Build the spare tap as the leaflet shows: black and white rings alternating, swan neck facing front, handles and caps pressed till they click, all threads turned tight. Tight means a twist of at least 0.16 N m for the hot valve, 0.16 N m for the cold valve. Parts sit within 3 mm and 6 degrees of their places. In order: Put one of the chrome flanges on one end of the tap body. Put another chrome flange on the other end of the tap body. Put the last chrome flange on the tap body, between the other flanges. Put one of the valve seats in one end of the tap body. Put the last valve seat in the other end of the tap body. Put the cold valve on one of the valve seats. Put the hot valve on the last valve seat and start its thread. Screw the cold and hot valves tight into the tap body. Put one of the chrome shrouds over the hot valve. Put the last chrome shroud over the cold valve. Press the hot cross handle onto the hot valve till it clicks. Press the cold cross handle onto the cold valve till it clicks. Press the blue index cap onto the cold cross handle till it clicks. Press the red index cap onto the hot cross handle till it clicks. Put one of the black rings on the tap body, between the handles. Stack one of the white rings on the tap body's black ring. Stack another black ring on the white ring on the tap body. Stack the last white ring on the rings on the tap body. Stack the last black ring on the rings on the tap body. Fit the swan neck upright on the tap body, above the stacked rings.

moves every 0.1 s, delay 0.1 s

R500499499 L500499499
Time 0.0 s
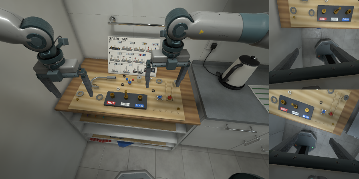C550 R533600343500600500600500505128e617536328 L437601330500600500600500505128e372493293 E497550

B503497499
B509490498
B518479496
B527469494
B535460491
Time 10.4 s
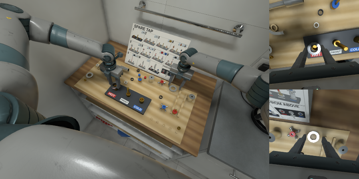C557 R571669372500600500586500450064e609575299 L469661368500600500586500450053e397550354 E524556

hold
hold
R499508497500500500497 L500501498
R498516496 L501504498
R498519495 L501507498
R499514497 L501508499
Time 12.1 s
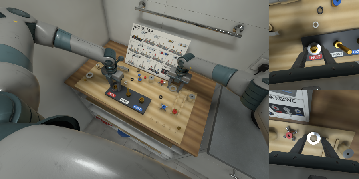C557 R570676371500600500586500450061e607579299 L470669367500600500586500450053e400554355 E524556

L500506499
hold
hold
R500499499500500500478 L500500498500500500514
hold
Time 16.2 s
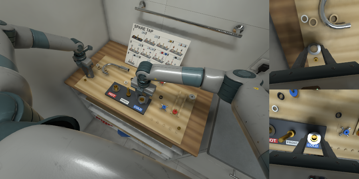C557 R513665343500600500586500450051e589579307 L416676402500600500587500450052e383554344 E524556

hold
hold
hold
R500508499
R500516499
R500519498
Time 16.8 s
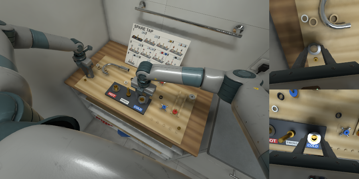C557 R513667343500600499586500450051e588580307 L416676402500600500587500450052e383554344 E524556

R501513499501500500516
hold
R501502499
hold
R500497498 L501496499
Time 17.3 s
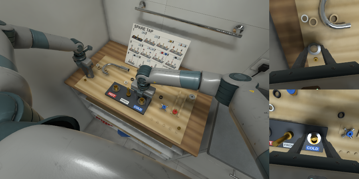C557 R513671343500600500586500450067e588582307 L416676402500600500587500450052e383555344 E524556

R500485499 L504486497
R503471497 L511475493
R516466487 L525467483
R532470474 L539466474
R547481464 L549468468499501501500
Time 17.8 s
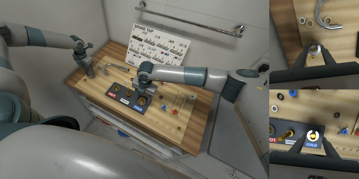C557 R518661339500600501586500450067e595576306 L423667398500600501587500451052e380550341 E524556

R554491459500500500466 L554471467e506488506
R557499457 L555473466e510489509
R556503456 L554475466e513490511
R555505456 L553476465e516491513
R555507455 L555477465e521493516
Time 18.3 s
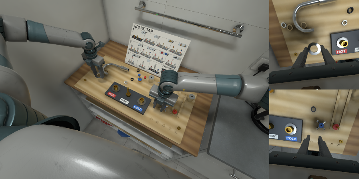C556 R541660322500600501586501450033e619574294 L445656384499600500586501450052e383546345 E524556

R555510456 L556478465e524494518
R555512457 L556479465e527494519
R549513462 L556480465e532494521
R541513468 L556482464e538494523
R528514477 L556485464e543495524
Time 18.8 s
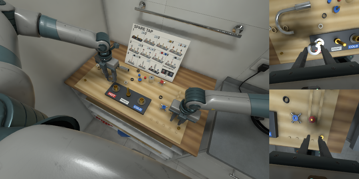C556 R562665305500600501586501449033e638575275 L469648370499600500586501450052e394543353 E524556

R518513485 L555489464
R509509492 L551494468
R504504497 L544500472
L530507480
L518510487
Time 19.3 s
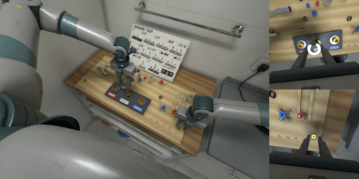C556 R567669302500600500586500450033e641576270 L489646357499600500586501450052e412544361 E524556

L508509493
hold
hold
hold
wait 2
L499499499
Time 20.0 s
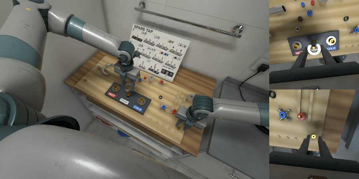C556 R567669302500600500586500450033e641576270 L491649355500600500586500450052e415546362 E524556

hold
R500500499
hold
L500499499
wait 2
R499508498 L499504499
R498515497 L499510499
R498519497 L499518499e504510501
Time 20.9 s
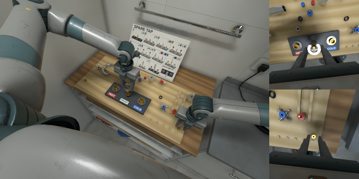C556 R567671302500600500586500449033e641578270 L491649356500600500586500450052e415547362 E524556

R499515498e497512498 L500523499e507511502
L500525499
R500504499500500500500 L500527499
L500526499
L500526499
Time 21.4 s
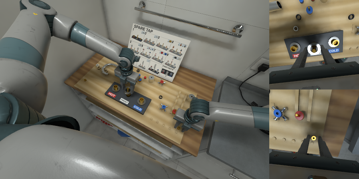C556 R566675301500600500586500449033e640580269 L491659356499600500586500450052e417552363 E524556

L500522499
L500516499
L500509499
hold
hold
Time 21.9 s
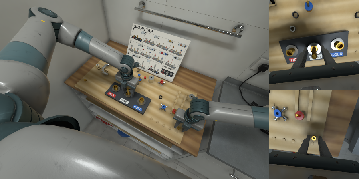C556 R566676301500600500586500449033e640580269 L491667356500600500586500450052e418557363 E524556

R500499499500500500474
hold
hold
hold
hold
hold
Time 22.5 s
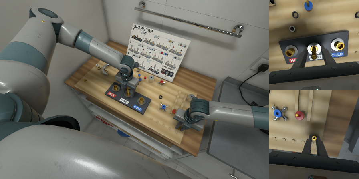C556 R566675301500600500586500449018e640580269 L491668356500600500586500450052e418557363 E524556

L500503499
L500507499
L500509499
L500508499501500500515
L500505499
hold
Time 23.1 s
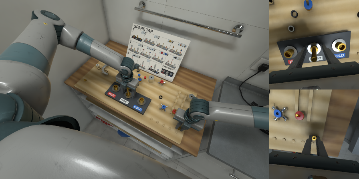C556 R566675301500600500586500449018e640580269 L491671356499600500586501450067e419559362 E524556

hold
R499497499 L500497499
R496487502 L500484499e499490501
R490477507 L500469499e495480501
R477472517 L500452499e491469501
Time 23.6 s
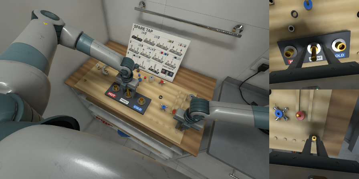C556 R565673302500600500586500449018e639579271 L491667356500600501586501450067e418557362 E524556

R464473527 L498445499e488465500
R454478535 L489446504
R450480538 L477455509499500500500
R448483539 L462471516
R448485538 L450487520499500500466
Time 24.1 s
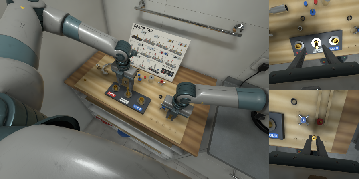C556 R547662316500600500586499449018e625576288 L485646358500600500586500450067e407543359 E524556

R449487538 L444500523e452498477
R449488539 L442507523e454500475
R449490539 L443510523e460500476
R450493538 L443512523
R455497535 L444512523
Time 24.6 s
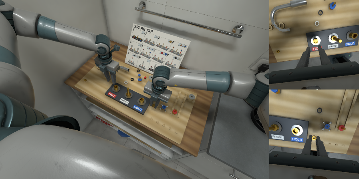C556 R525659333500600499586499449018e603575303 L461650369500600499586499450033e388544348 E524556

R461501530 L444513523
R472506521 L444514523
R482509513 L444515523e478504481
R492508505 L445516523e481502483
L445517523e485505485
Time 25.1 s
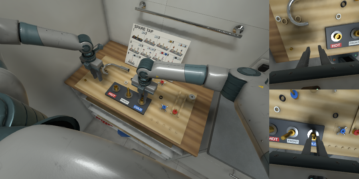C556 R514661343500600500586500449018e590577308 L437656379500600499586499450033e376546338 E524556

L446518523e486512485
L446520522
L451521520
R500499499 L458520517
L470517513
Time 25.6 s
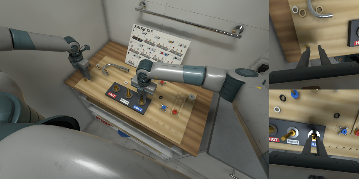C556 R514662343500600500586500449018e590578308 L415666389500600499586499450033e371551333 E524556

L480514508
L491508503
L496503500
hold
hold
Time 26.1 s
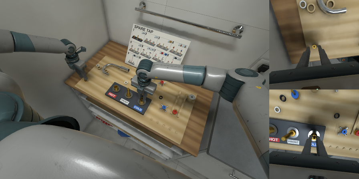C556 R514662343500600500586500449018e589577308 L409670391500600500586500450033e371552333 E524556

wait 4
L502498498
hold
hold
hold
R500502498 L501507499
R500504498 L501515499
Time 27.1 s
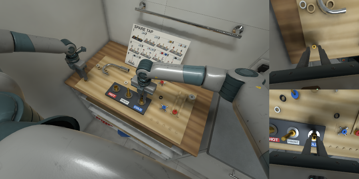C556 R514662343500600500586500449018e589578308 L410670391500600500586500450033e372552334 E524556

R499506498 L501518499
R500506499 L500514498
R500504499 L500507499
L500502498
hold
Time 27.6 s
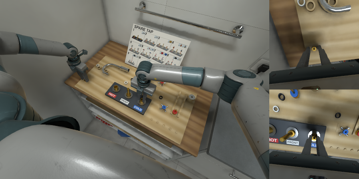C557 R513665343500600500586500449018e589579307 L410676391500600500586500450033e374555335 E524556

L501498498501500500474
hold
L500499499
hold
hold
hold
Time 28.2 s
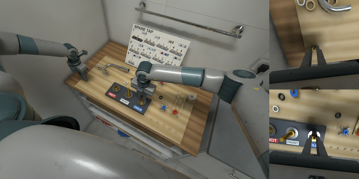C556 R513665343500600500586500449018e589579308 L410676391500600500586500450017e373555335 E524556

hold
R500499499500500500512
hold
hold
R501499498
R502498498 L501497498
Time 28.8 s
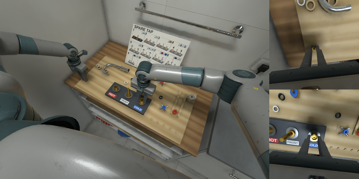C556 R513665343500600500586500449030e589579308 L410676391500600500586500450017e373555335 E524556

R508490497 L505487497
R517481496 L512476494e498490500
R535478493 L527470489
R552482489 L542472483
R564486488 L553476479
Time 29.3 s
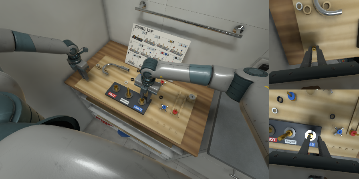C557 R523658341500600500586500449030e599574305 L417668388500600501586501450017e373550334 E524556

R567489487500500500513 L558480477
R566491487 L558483477
R566491487 L557486476e520497519
R565492487 L557487477e526498523
R566493487 L557488476e530498525
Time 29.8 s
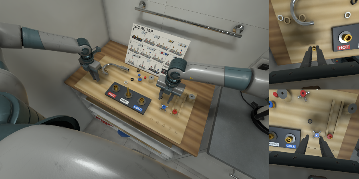C556 R551654336500600501586500449043e623569293 L441661379500600501586501450017e379549341 E524556

R567494487 L558490477e533500526
R567495487 L558493477
R567495487 L553497479
R567495487 L546501480
R567496487 L533506485
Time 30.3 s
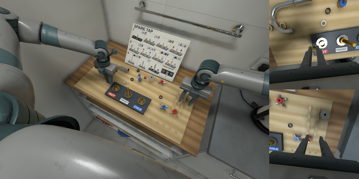C556 R579652331500600500586500450043e641564276 L464658370499600501586501450017e392550351 E524556

R565497487 L522509490
R559499488 L511507495
R551500490
R538503493 L501500499
R526504494
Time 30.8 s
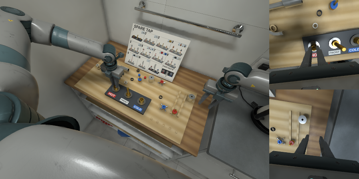C556 R604652327500600500586500449043e652561260 L470661368500600500586500450017e397552354 E524556

R514504496
hold
hold
hold
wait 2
L499499499
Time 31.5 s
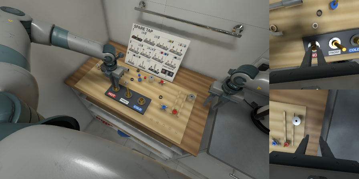C556 R607653326500600500586500449043e653561258 L470661368500600500586500450017e397552354 E524556

hold
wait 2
L499502500
L499504500
L499506500
L499506499
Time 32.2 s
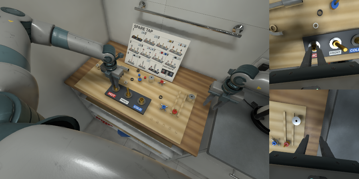C556 R607653326500600500586500449043e653561258 L469662368500600500586500450017e397553354 E524556

L499505499
hold
hold
hold
hold
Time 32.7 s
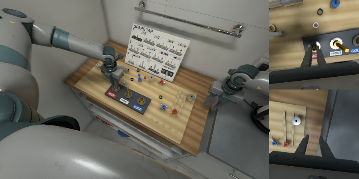C556 R607653326500600500586500449043e653561258 L469664368500600500586500450017e397554354 E524556

L500499499500499500513
hold
hold
hold
L501497500
L506489502500496500500e506493504
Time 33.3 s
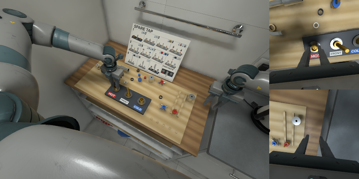C556 R607653326500600500586500449043e653561258 L469664368500600500587500450030e397554354 E524556

L514480506500490500500
L526478512500483500500
L536483516500479500500
L543489520500476500500
L546492521500476500512
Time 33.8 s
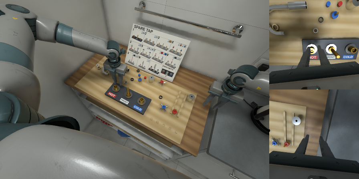C556 R607653326500600500586500449043e653562258 L478658373500600500595500468030e406552359 E524556

L546494522500475500500e546502517
L546495522501476500500
L544497521501476500500
L543499520501476500500
L540501519500476499500
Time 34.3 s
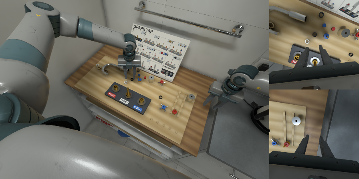C556 R607653326500600500586500449043e652561258 L498656382499600500600501505042e424553365 E524556

L535502516500476499500
L527504513501479499500
L519506508501482500500e526506503
L511505505501489500500
hold
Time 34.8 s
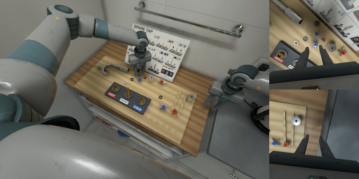C556 R607653326500600500586500449043e652561258 L511658389500600500593500536042e437556366 E524556

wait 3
L499499499
L499499499
L498499499
hold
hold
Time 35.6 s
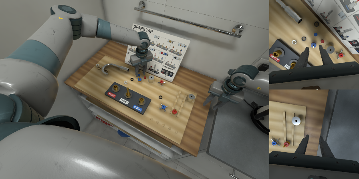C556 R607653326500600500586500449043e652561258 L511658389500600500592500538042e436556366 E524556

hold
L499508498
L498517497
L498524497
L498524498
